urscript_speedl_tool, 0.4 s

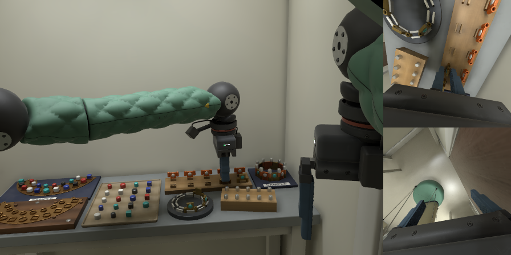R 180 238 332, 0 100 0, 97 0 -26, 110. L 67 398 834, 0 100 0, -5 0 100, 16. Base. Camera 1256, -2 30 95, 100 6 0

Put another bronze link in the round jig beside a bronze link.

speedl(in_tool([0.000, 0.000, 0.000, 0.00, 0.00, 0.00]), a=5) # right
rq_move(0) # right
speedl(in_tool([0.000, 0.001, 0.002, -0.02, -0.01, 0.00]), a=5) # left
rq_move(255) # left
set_base([0.000, 0.000, 0.000])
